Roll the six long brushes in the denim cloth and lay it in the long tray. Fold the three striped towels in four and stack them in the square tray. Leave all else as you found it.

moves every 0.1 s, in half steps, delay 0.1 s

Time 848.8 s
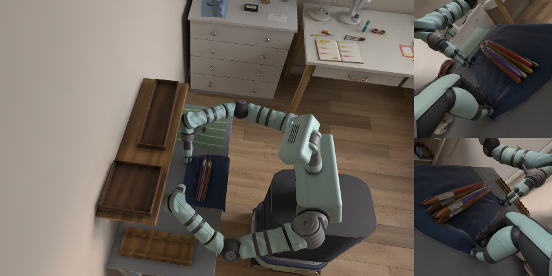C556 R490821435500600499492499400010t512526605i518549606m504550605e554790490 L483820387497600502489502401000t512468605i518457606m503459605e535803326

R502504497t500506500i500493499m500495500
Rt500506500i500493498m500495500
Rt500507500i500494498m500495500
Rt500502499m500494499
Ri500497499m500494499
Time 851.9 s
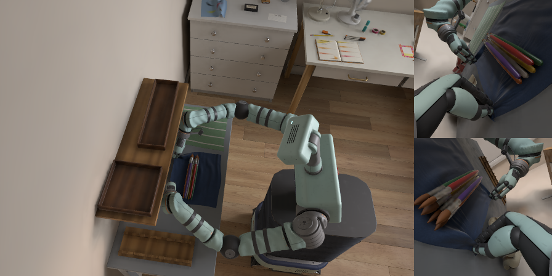C556 R475818439473596498473490404000t511532605i516543606m503542605e557793493 L470818390474596510501510401000t512468605i518457606m503458605e536806327

R526468498496500511500 L524466497506500510500
R529468498497498510500 L530468496504502509500
R533470498500498509500 L531470497502502508500
R536474497502498508500 L532474495501502507500
R537478495503496506500 L535476494501504507500
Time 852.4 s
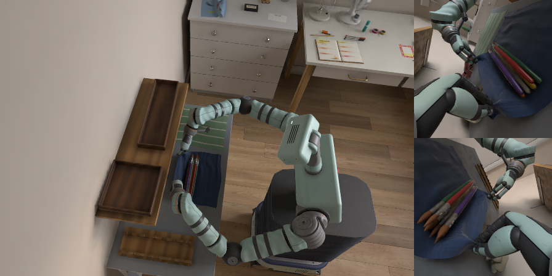C556 R481811439464593496474486404000t512532605i516543606m503542605e561792500 L476811390466593513499513401000t512468605i518457606m503458605e538808323

R538484494503496506500 L538482494501504507500
R541490493503498506500 L540492495498504508500e511516488
R543496492505496507500 L540498495496504507500
R542502494505496507500 L540502495496504507500
R541510495505496507500 L540508495497504510500
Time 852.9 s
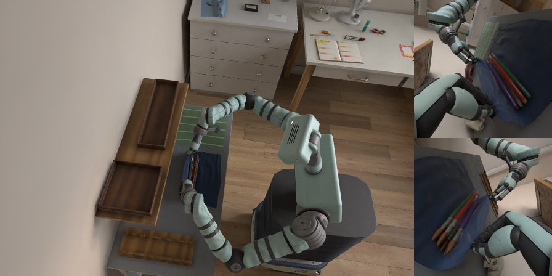C556 R493808437457590499478489403000t512532605i516543606m503542605e567792507 L486808388459590513495512401000t512468605i518457606m503458605e541812316

R540512495507496508500 L537514495496504511500
R537518495509496509500 L535520494494504510500
R532522495509494509500 L532524495494504510500
R525524496507496508500 L524524497497502510500
R517522498506500506500 L517520498498500508500
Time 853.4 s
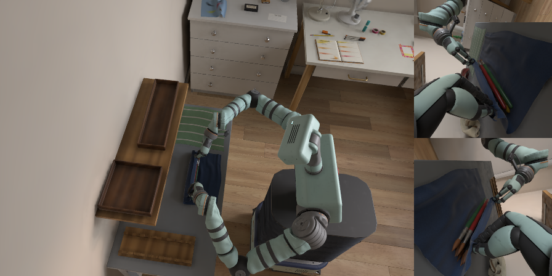C556 R501813436450586503483493402000t512532605i516543606m503542605e572794511 L495813387451586511491507401000t512468605i518457606m503458605e546817312

R508512498 L510512499497500505500
R504502497502500501500
R503498499
hold
hold
